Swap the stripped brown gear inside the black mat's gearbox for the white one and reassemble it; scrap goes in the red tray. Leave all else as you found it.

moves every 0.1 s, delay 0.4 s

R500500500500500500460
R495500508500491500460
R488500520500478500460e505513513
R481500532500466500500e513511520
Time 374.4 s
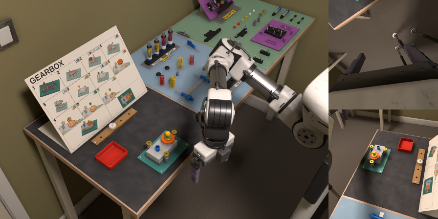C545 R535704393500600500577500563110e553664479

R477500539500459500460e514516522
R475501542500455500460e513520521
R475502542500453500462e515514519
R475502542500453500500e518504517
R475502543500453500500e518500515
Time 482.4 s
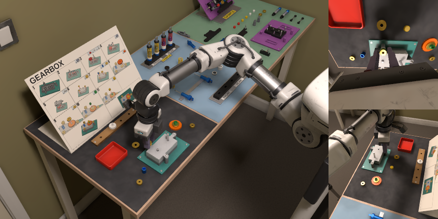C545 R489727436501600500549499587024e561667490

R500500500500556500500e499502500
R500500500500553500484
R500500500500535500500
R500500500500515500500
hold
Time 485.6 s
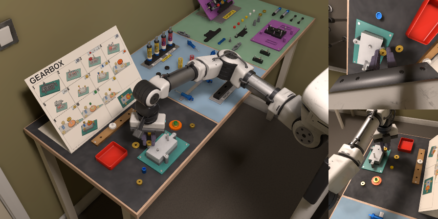C545 R488726436500600500400500498018e557684492

R501501500500444500500
R501501500500444500500e499505500
R501501500500443499500
R500501500500447499510e498505499
R501501500500465500506
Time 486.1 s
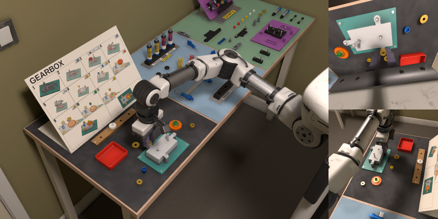C545 R488726436500600500452500412018e557683492

R501501500500489500500
R500500500500520500500
R499500500500544500500e500494499
R500500500500554500500
R500499500500556500500e503492501
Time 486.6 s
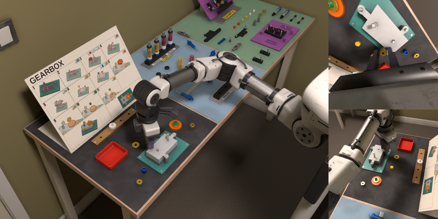C545 R489727436500600500532500405026e557685492

R500499500500556500500
R500500500500557500500e502492500
R500500500500557500500
R500500500500556500500e502492500
R500500500500556500500
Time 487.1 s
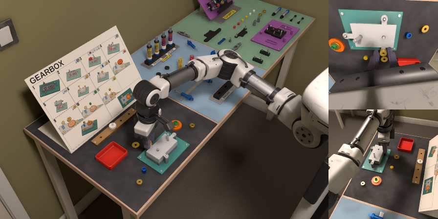C545 R489726436500600500451500413024e557683492

R500500500500556500500e502492500
R500500500500556500500
R500500500500556500500e502490499
R500500500500557500500
R500499500500557500500e502488498
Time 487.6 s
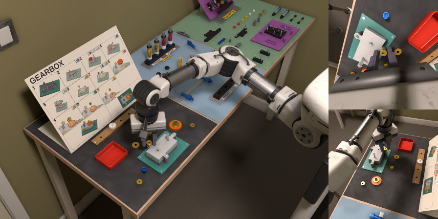C545 R489727436500600500400500499024e558679492

R500500500500556500500
R500500500500556500500e502489498
R500500500500556500500
R500500500500556500500e503488498
R500500500500556500500
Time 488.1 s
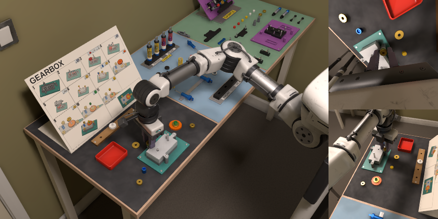C545 R489726436500600500449500586024e559674491

R500500500500557500500e503487497
R500500500500557500500e501495499
R500499499500556501500
R499500500500556501500
R500500500500553500484e499505501
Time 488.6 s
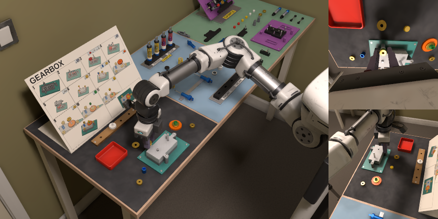C545 R489727436501600500549499587024e560669490

R500500500500535500500e498512503
R500501500500511500500
R500500500500480500500
R500499500500456500500e498509502
R500499500500446500500
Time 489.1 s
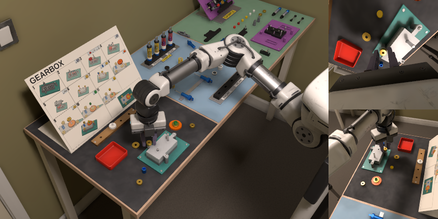C545 R489726435501600500600499507024e561667489

R500499500500444500500e498510502
R500499500500444500500
R500499500500444500500e498509501
R500499500500443500500
R500499500500443500500e497509500
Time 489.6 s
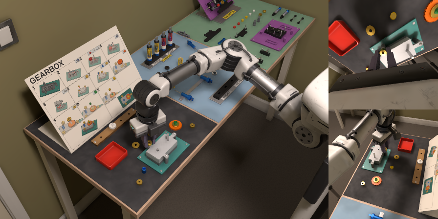C545 R489727436500600500580500561018e560672491

R500499500500444499500
R500499500500444500500e498506500
R500499500500444500500
R500498500500444500500e499505500
R500498500500443500500
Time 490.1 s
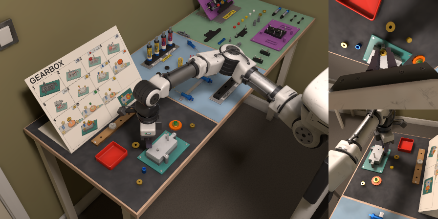C545 R489726436500600500487500599018e558678492

R500498500500443500500e499505500
R500498500500444500500
R500498500500444500500e499504500
R500498500500444500500
R500498500500443500500e500500500
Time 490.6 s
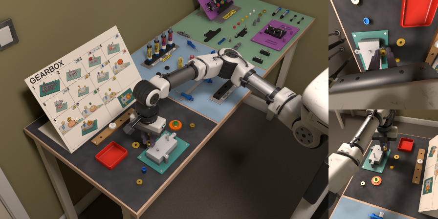C545 R488726436500600500408500539018e558682492

R500498500500443500500e502490500
R501498500500444500500e502490500
R501500500500444500500
R500500500500444499500e498506499
R500500500500444500500
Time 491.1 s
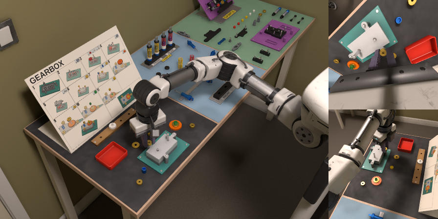C545 R488726436500600500420500439018e557685492

R500500500500447500500e499505500
R500500500500466500500
hold
hold
hold
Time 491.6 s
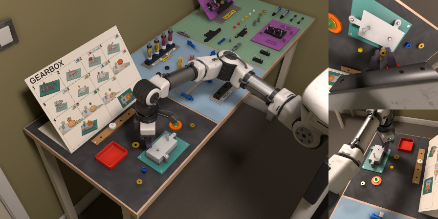C545 R489726436500600500511500401018e557684491

R499492499500521500500
R497485498500542500500e502474496
R493488493500552500500e498469491
R489495488500555500500e492480487
R486505485500556500500e489490486
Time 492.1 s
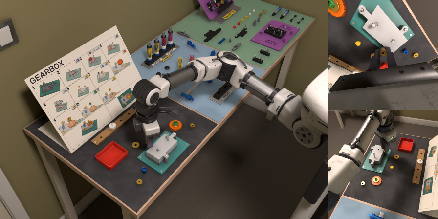C545 R489725435500600500528500404018e557685491

R486510486500556500500e488495486
R487512486500557500500e489498487
R487513487500557501500e490498488
R488514488500557500500e489502488
R488515488500557500500e489507489
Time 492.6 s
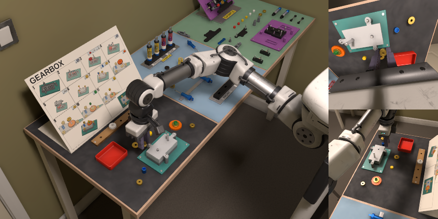C545 R483723430501600500435501424018e554675486

R489516489500557500500e489507489
R490517490500554500500e490505489
R492518491500537500500e492505491
R494518493500518500500
R496512496500507501500
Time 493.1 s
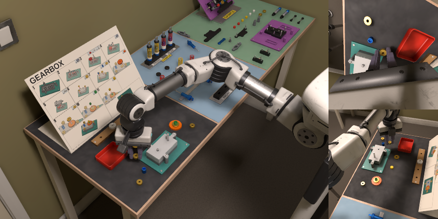C545 R477730423501600500402501519018e548675479

hold
R500501500500500500500
hold
hold
R500501500500500500510
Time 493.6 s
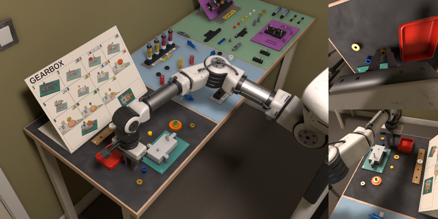C545 R474738420500600500422500562018e545679475

R500501500500500500508
hold
hold
hold
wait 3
R500484500500500500540
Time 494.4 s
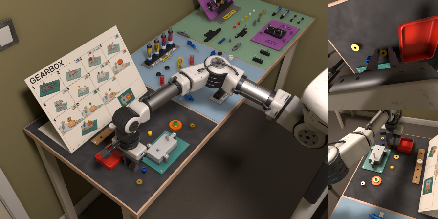C545 R474739420500600500422500562026e545679475

R502469501500500500540
R511463505500500500540e509480505
R521467511500499500537e518479515
R533475519e526483525
R542483523e533488532
R545494524e536493534
R543504523e535498531
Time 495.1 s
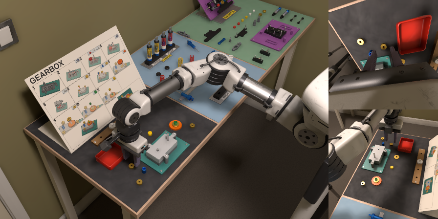C545 R475728420500600500421500562045e546674476

R529516516e524506522
R515524508e510511512
R505525503e502512506
R501520500e499508502
R500511500
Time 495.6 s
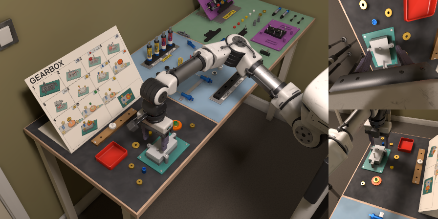C545 R496721432500600500421499561067e563668492

R500504500
hold
hold
hold
hold
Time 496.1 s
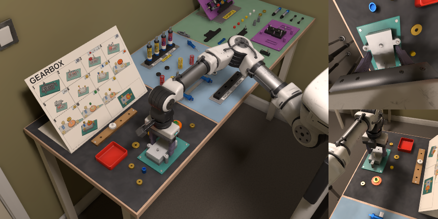C545 R500731434500600500421500561067e566672496

hold
R500501500500500500476
hold
R500500500
hold
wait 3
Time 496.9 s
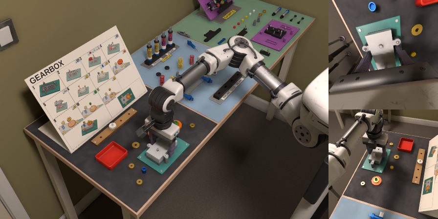C545 R500732434500600500421500561063e566673496

hold
R500490500
R500478500
R500463500
R500455501e503479494
R500463504e504482496
R499478512e506490500
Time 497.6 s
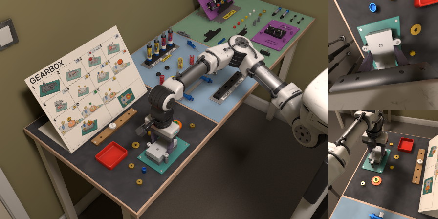C545 R500729434500600500421500561055e566672496

R497496527e511501508
R495508542e515509514
R495517549e518514517
R495521550e516515515
R495524550e514515513
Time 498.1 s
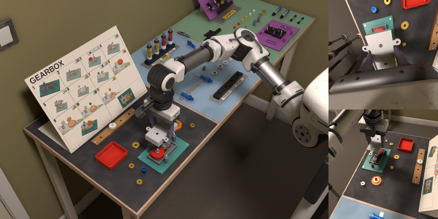C545 R499712438500600500421500561055e568664495

R495526548500501500500e513516512
R496529544e509518510
R496531539e509518509
R498529525501500500500
R499523510
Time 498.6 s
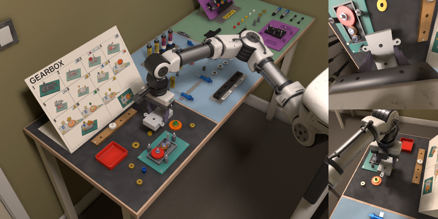C545 R496723464501600500421501561055e576671502

R499513502
R500505500
hold
hold
hold
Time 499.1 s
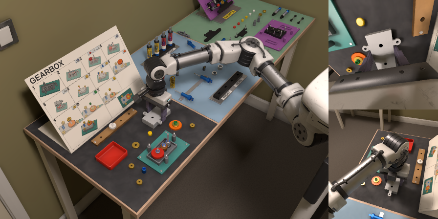C545 R494737478501600500421501562055e580680507

R500500500500500500513
hold
hold
hold
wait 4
R500490499500500500460
